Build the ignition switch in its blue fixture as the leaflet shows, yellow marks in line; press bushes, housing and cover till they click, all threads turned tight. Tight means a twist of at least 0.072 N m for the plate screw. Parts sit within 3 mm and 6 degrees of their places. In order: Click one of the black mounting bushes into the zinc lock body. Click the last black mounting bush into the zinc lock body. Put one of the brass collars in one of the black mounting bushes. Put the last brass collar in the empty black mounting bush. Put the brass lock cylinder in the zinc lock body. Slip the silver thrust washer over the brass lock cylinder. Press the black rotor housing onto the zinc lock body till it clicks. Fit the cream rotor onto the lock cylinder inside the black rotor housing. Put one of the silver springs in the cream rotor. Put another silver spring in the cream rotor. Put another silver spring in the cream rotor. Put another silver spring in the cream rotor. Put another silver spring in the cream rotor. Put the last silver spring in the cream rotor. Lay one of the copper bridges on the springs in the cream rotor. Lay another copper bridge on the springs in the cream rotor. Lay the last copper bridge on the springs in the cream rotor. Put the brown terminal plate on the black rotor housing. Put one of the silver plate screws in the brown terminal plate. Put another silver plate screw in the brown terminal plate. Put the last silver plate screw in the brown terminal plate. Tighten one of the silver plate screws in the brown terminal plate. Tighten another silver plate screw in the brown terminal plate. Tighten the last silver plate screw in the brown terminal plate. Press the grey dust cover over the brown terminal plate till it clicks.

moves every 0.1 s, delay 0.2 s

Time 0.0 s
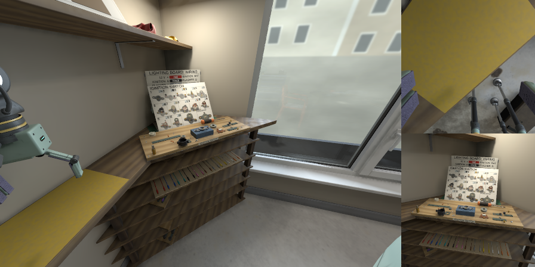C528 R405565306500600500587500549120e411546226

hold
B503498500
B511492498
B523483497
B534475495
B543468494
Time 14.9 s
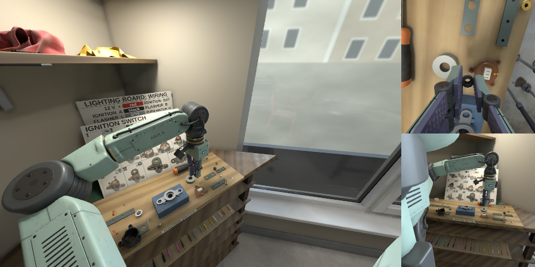C528 R492596347500600501562501422014e423557293

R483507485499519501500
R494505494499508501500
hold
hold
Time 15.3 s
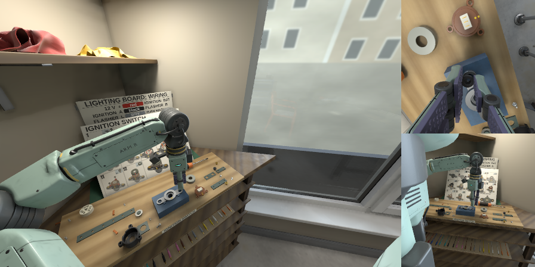C528 R480598336500600500520500402014e413557279

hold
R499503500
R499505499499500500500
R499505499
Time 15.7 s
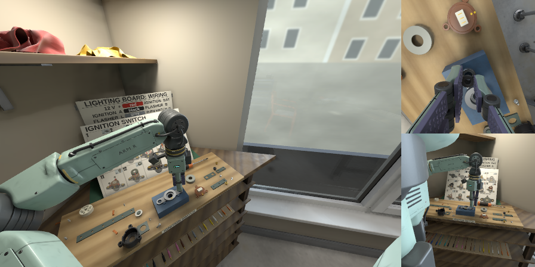C528 R480598336500600500517500401014e413558279

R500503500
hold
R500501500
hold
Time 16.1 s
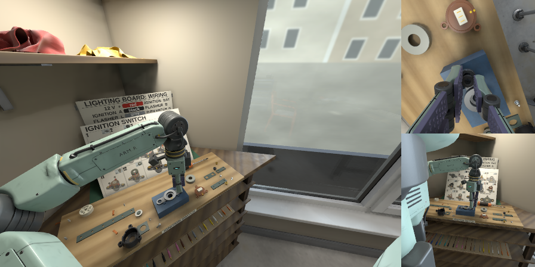C528 R479600336500600499517499401014e413559279

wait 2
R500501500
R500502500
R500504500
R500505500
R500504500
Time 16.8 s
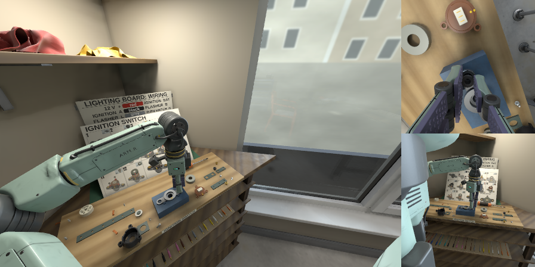C528 R479600336500600499517499401014e413559279

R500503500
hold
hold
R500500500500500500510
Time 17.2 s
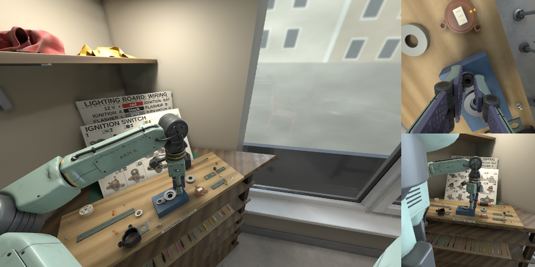C528 R479602336500600499517499401014e412560279

R500500500500500500508
hold
hold
R500498500
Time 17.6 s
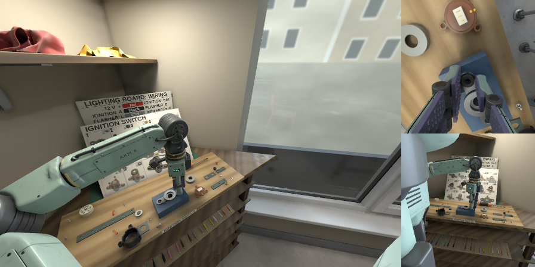C528 R479602335500600499517499401022e412560279

R500494500
R501492501
R503495501
R504499501500500500478
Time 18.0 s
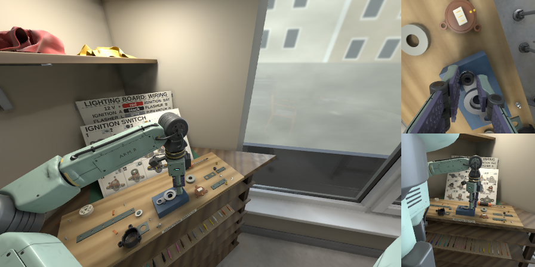C528 R479600335500600499517499401022e413560279

R504502500
R503502500
R502501500
R501501500
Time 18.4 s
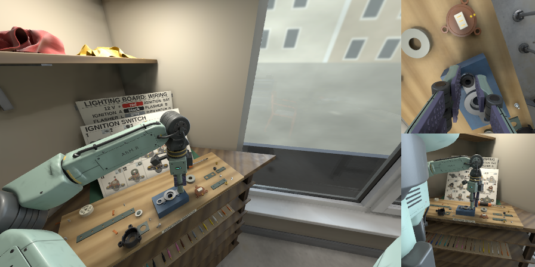C528 R481600336500600499517499401016e413559280

R500504500
R500507500e499500498
R499508500
R499507500
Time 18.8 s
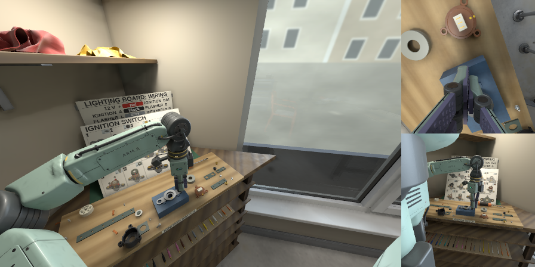C528 R481601336500600499517499401000e413559280

R499510500
R499511500
hold
hold
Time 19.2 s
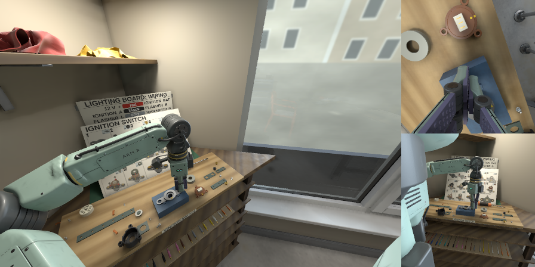C528 R481602336500600500517500401000e413559280

R499501500
R500493501499500500524
R504487504500498500500
R510486510500495500500
R523492524500489500500e520484525
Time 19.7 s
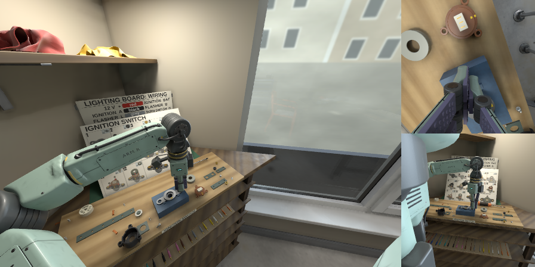C528 R481601336500600499517499401000e414559280

R536497539500483500500e531482538
R546500548500478500500e541483546
R549501550501476500500e545488546
R548507550501476500500e547493543
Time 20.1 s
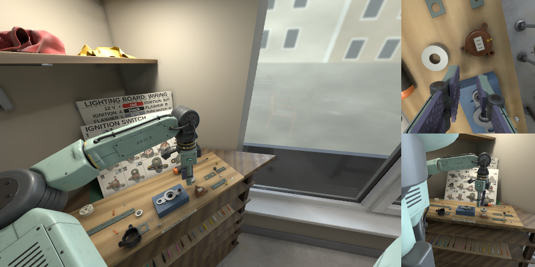C528 R489597345500600499531499405026e421553289

R546513549502477500500e547499540
R540518542502480500500e541504533
R530517531502485500500e530507523
R515510516e515505511
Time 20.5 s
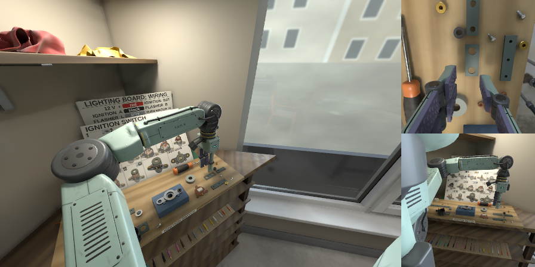C528 R509600365500600499560499420030e441550308

R505504506501497499500e505502504
hold
hold
hold
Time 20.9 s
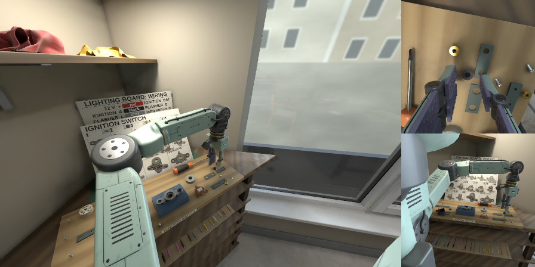C528 R517604374500600499571500429030e449552314

hold
R500504500
R500508500
R500510500
R500509500
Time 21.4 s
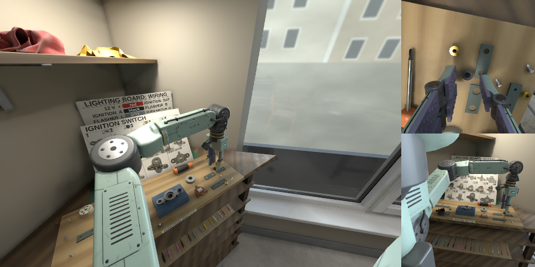C528 R517605374500600500571500429030e449552314

R500507500
R500506500
hold
R500502500
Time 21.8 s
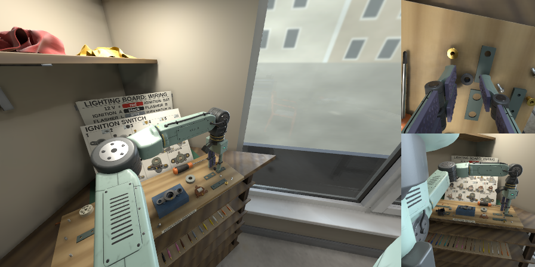C528 R517609374500600500571500429030e448554315

hold
R500500500500500500479
hold
hold
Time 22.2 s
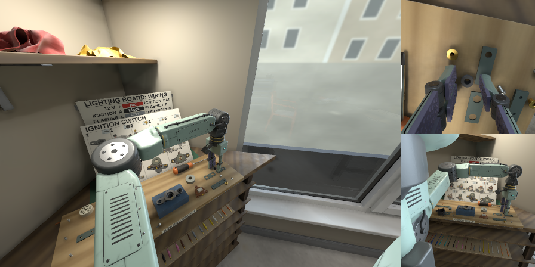C528 R517610374500600500571500429030e448555315

hold
hold
hold
R500500500500500500494
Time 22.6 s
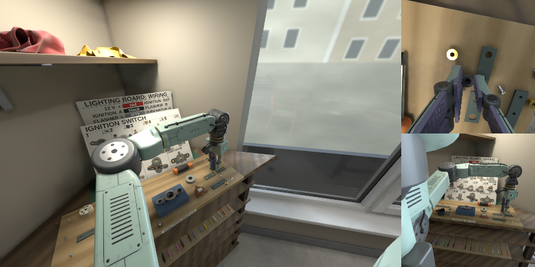C528 R517610374500600500571500429015e448555315

hold
hold
hold
hold
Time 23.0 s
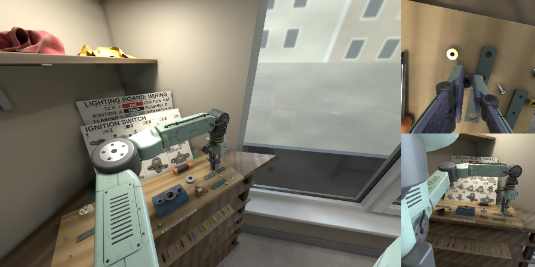C528 R517609374500600500571500429008e448555315

hold
hold
R500500500
hold
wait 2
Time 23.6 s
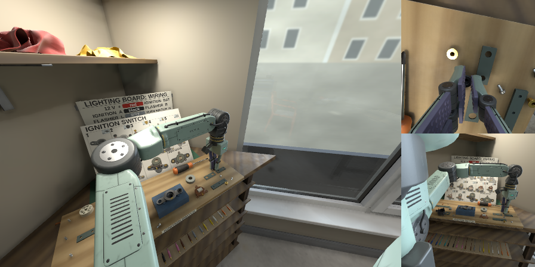C528 R517609374500600500571500429007e448555315

hold
R500498500
R500497500500500500523
R500497500
hold
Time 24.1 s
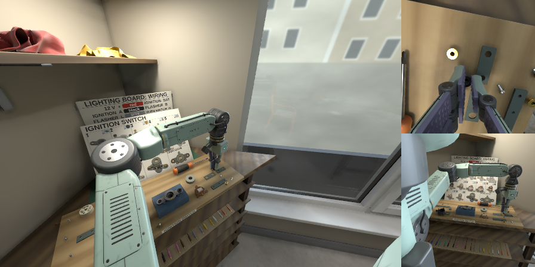C528 R517609374500600500571500429007e448555315

hold
hold
hold
hold
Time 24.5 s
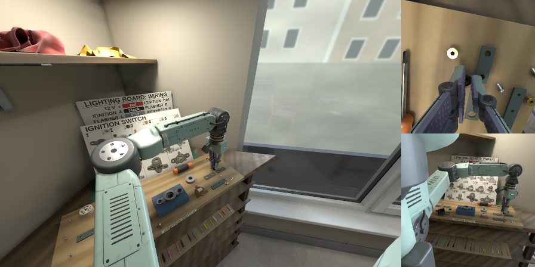C528 R517608374500600500571500429008e448554315

hold
hold
hold
hold
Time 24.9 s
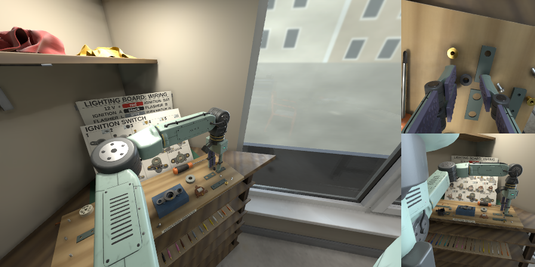C528 R517608374500600500571500429030e448554315

hold
R499502500
R498503501
R498504501
R499503501
R500502500
hold
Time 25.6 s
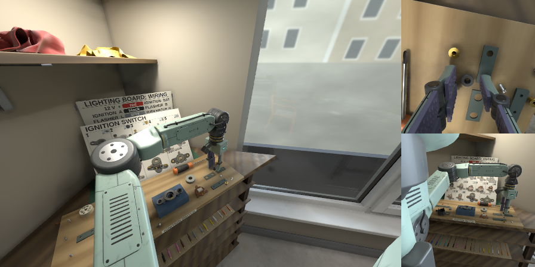C528 R516609374500600500571500429030e448555315

R500501500500500500479
hold
hold
hold
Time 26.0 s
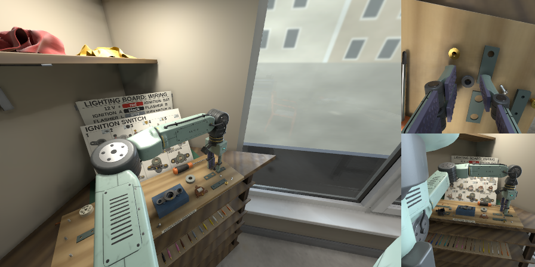C528 R516610374500600500571500429030e448555315

hold
hold
hold
hold
hold
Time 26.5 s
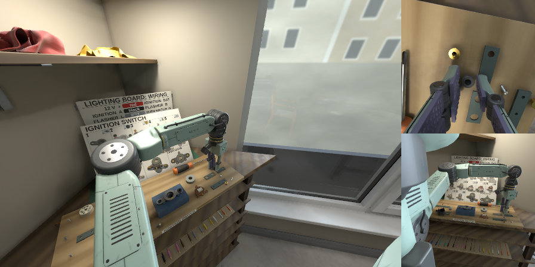C528 R516610374500600500571500429015e448555315

hold
R500500500500500500494
hold
hold
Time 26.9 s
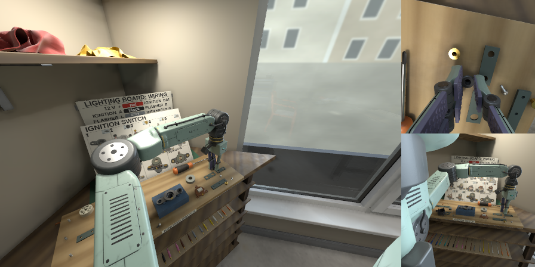C528 R516610374500600500571500429014e448555315

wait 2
R500491499
R498481498
R490471490500499500500e493484489
R479469481500497500500e483481480
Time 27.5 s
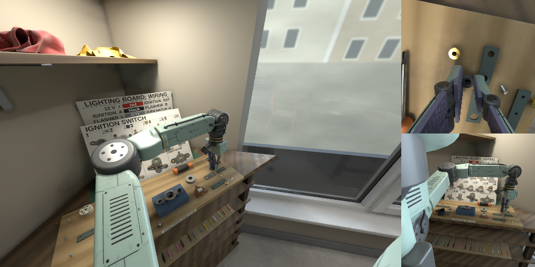C528 R516609374500600500571500429014e448555315

R467475469500495500500e469483470
R458485461499494500500e460490463
R454494457499494500500e456495457
R452499456499493500500e458498454
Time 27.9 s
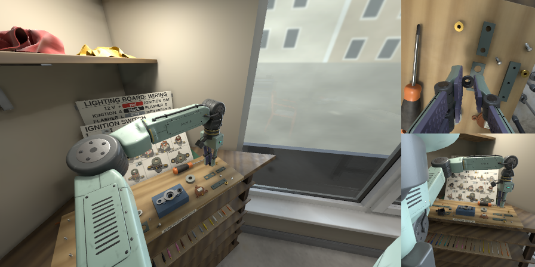C528 R509598367500600501573500432014e441548307

R453500456499493501500e460501451
R454500457498493500500e465503450
R453501456498494500500e467505446
R452501457499494500500e470507443
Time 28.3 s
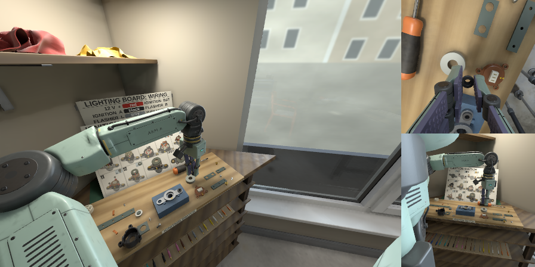C528 R490596349500600501579501439014e423547288

R457501460499494500500e476508446
R462503464499494500500
R474505475499496501500
R485507486499498501500
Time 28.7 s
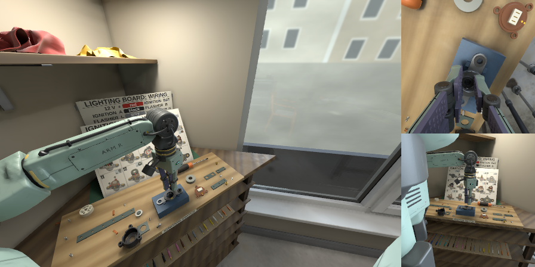C528 R471596332500600501584500446014e411550265

hold
R498502499
hold
hold
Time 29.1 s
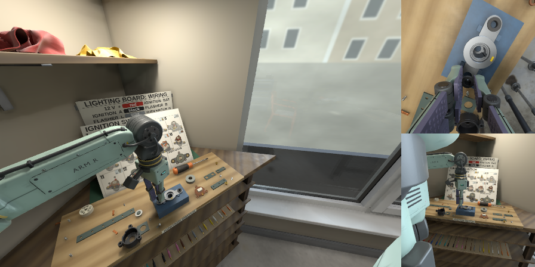C528 R464598324500600500586500450014e407553255

R500503500
R500505500500500501500
R500506500
R500505500
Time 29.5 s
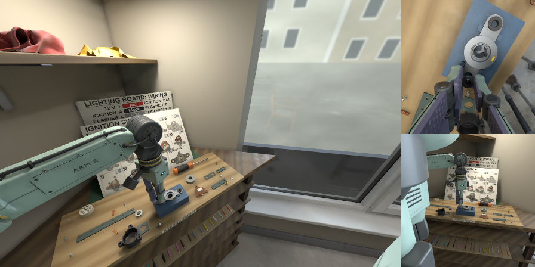C528 R463599324499600500586500450014e407553255

hold
hold
hold
hold
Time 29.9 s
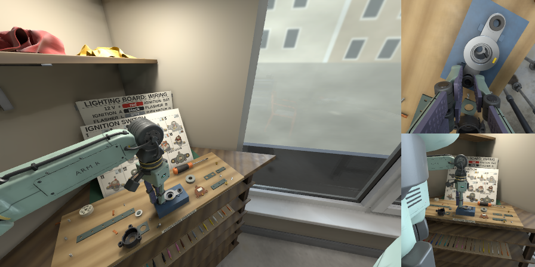C528 R463601324499600500586501450014e407554256

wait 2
R500502500
R500504500
R500505500
R500500500
hold
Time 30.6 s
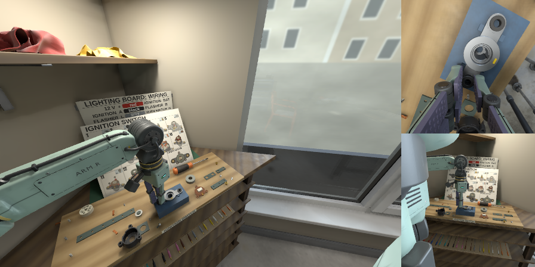C528 R463601324499600500586501450014e407554256

hold
hold
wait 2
R500497500
R500495500500500499500
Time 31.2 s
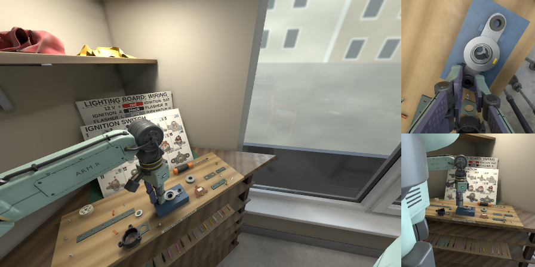C528 R463601324499600500586501450014e407554256

R500494500
R500495500500500499500
R500496500
hold
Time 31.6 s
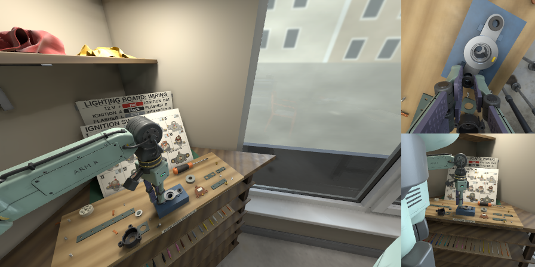C528 R463599324500600500586500450014e407554256

R500499500
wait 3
R501503500
R501505500501500501500
R501506500
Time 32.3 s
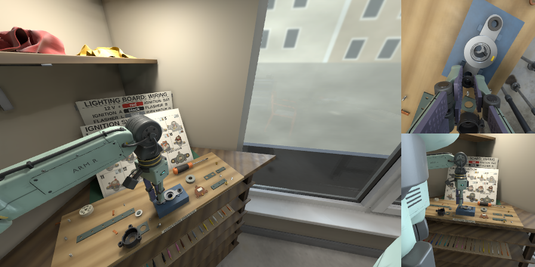C528 R463598324500600500586500450014e407553256

R500505500
hold
hold
hold
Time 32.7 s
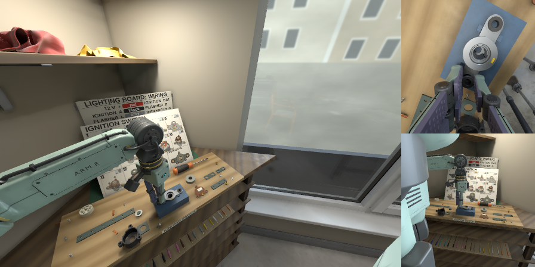C528 R464600324499600501586501450014e407554256

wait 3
R500502500
R500504500
R500505500
R500504500
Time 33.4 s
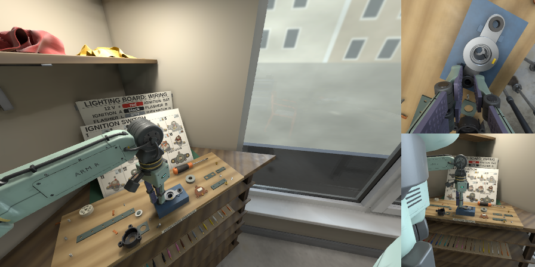C528 R464601324499600501586501450014e407554256

hold
hold
R500501500500500500510
R500501500500500500508
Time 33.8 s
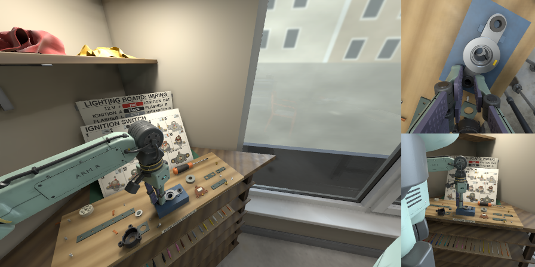C528 R464602324499600501586501450014e407555256

hold
hold
R500499500
R500495500
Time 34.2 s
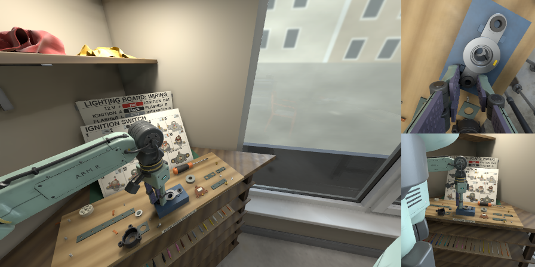C528 R464602324499600501586501450022e407555256

R500491500
R499493499
R498497498500500500478
R497501497
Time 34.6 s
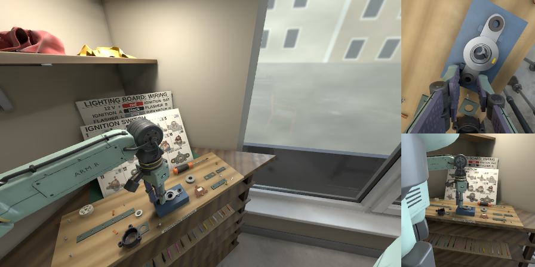C528 R464600324499600501586501450022e407555256

R498501497
R499501498
hold
R500503500
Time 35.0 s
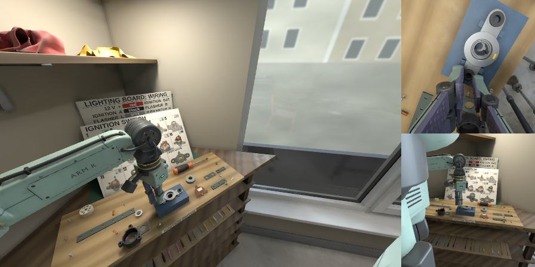C528 R463600323499600501586501450007e407555254

R500506500e500499499
R500508500
R500508500
R500509500
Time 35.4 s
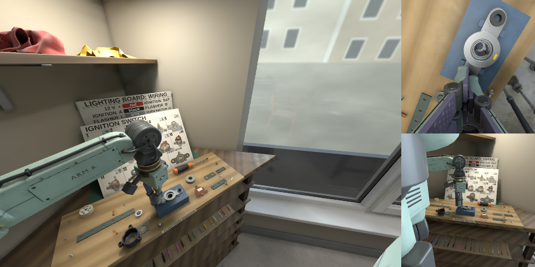C528 R463602323499600501586501450000e406555254

R500511500
hold
hold
R500503500
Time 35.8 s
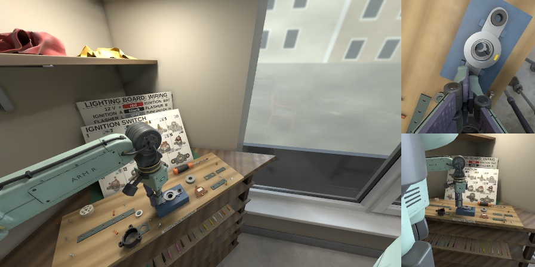C528 R463602324499600502586502450000e406556254

R501495501
R505489502499501500500
R512485505500502500521
R527490511500503500500e511485525
R542496518500505500500e516484539
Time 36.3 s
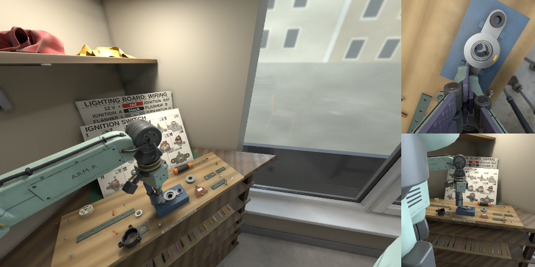C528 R463600323499600501586501449000e407555255

R552499522500506500500e522485550
R556500524500506500500e524497559
R557500525500506499500e527506562
R558501525500507499500e532504558
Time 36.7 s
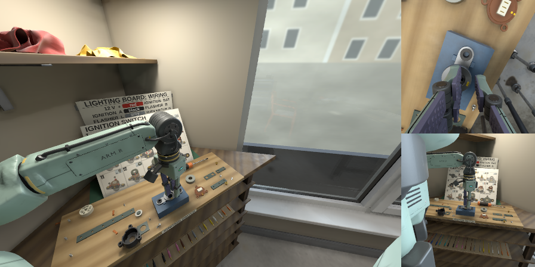C528 R478598330499600501583501444021e413549269

R558501525500507499500e538498552
R556502524500506500500e541495545
R556508524500506499500e542499542
R554515523501506499500e541503538
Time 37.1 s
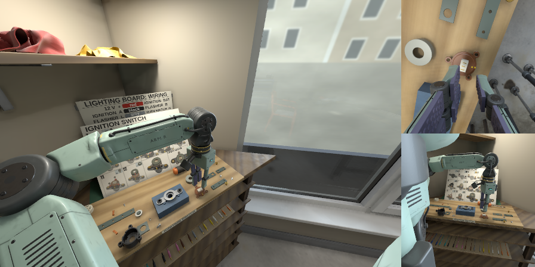C528 R502598340499600500577500437021e426549293

R543517518501505499500e533506530
R530515513501504499500e523506520
R515509507
hold
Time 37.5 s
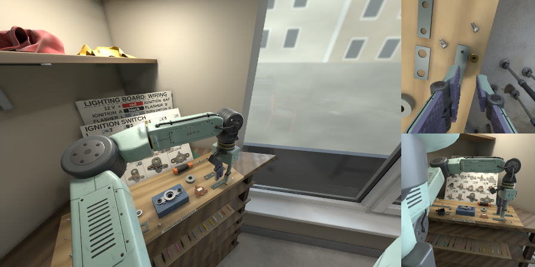C528 R523602349499600499572500430021e443549309

hold
hold
R500504500500500499500
R500507500500500498500
